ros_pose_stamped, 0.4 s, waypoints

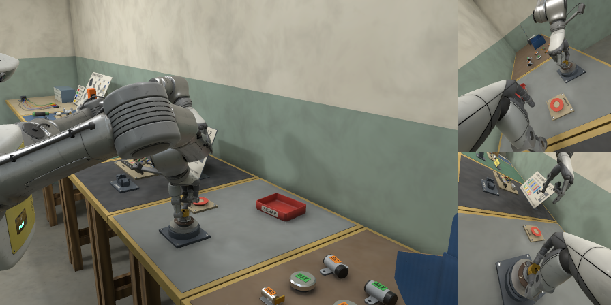R 517 42 66, 0 0 -100, 49 87 0, 10, tips 17 32 122, 18 70 123, 7 48 67, -11 46 60. L 585 323 159, 1 -2 -100, -50 87 -2, 44, tips 12 -9 134, 16 -93 135, 7 -47 80, -10 -43 71. Base. Camera 421 -1002 556, 20 93 -29, 98 -22 -1
right_pose: {position: {x: 0.5170, y: 0.0420, z: 0.0664}, orientation: {x: 0.252, y: 0.968, z: -0.002, w: 0.000}}
right_gripper: {position: 0.0105}
right_thumb: {thumb_x: 0.0167, thumb_y: 0.0323, thumb_z: 0.1220}
right_index: {index_x: 0.0180, index_y: 0.0697, index_z: 0.1233}
right_middle: {middle_x: 0.0068, middle_y: 0.0484, middle_z: 0.0674}
right_ring: {ring_x: -0.0111, ring_y: 0.0464, ring_z: 0.0603}
left_pose: {position: {x: 0.5849, y: 0.3231, z: 0.1588}, orientation: {x: -0.259, y: 0.966, z: -0.009, w: 0.001}}
left_gripper: {position: 0.0445}
left_thumb: {thumb_x: 0.0118, thumb_y: -0.0092, thumb_z: 0.1337}
left_index: {index_x: 0.0161, index_y: -0.0928, index_z: 0.1354}
left_middle: {middle_x: 0.0069, middle_y: -0.0469, middle_z: 0.0805}
left_ring: {ring_x: -0.0105, ring_y: -0.0432, ring_z: 0.0713}
base: {forward: 0.0000, left: 0.0000, turn_left: 0.000}

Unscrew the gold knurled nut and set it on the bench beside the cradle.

right_pose: {position: {x: 0.5172, y: 0.0420, z: 0.0639}, orientation: {x: 0.332, y: 0.943, z: -0.005, w: -0.004}}
right_gripper: {position: 0.0121}
right_thumb: {thumb_x: 0.0167, thumb_y: 0.0312, thumb_z: 0.1219}
right_index: {index_x: 0.0181, index_y: 0.0708, index_z: 0.1233}
right_middle: {middle_x: 0.0068, middle_y: 0.0482, middle_z: 0.0677}
right_ring: {ring_x: -0.0111, ring_y: 0.0457, ring_z: 0.0608}
left_pose: {position: {x: 0.5856, y: 0.3228, z: 0.1585}, orientation: {x: -0.259, y: 0.966, z: -0.009, w: 0.000}}
left_gripper: {position: 0.0444}
left_index: {index_x: 0.0158, index_y: -0.0924, index_z: 0.1351}
left_middle: {middle_x: 0.0069, middle_y: -0.0469, middle_z: 0.0807}
left_ring: {ring_x: -0.0105, ring_y: -0.0432, ring_z: 0.0707}
base: {forward: 0.0000, left: 0.0001, turn_left: 0.000}
